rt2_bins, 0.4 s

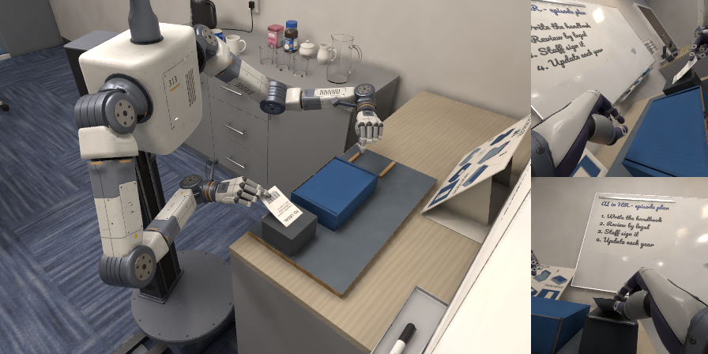R 378 -46 957, 91 21 -36, 41 -35 84, 0, tips 15 42 124, 17 52 125, 6 44 65, -10 41 57, -22 41 52. L 612 219 990, 14 -63 -77, -16 75 -64, 0, tips 15 -38 124, 16 -57 126, 7 -44 74, -10 -40 66, -21 -39 59. Camera 614 -796 1663, -23 74 -63, 95 31 1

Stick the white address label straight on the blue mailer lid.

0 148 154 167 128 128 128 255 128 128 128 128 128 128 128 129 128 127 129 127 128 128 128 128 128 128 128 128 128 255 128 128 128 128 128 128 128 128 128 128 128 128 128 128 128
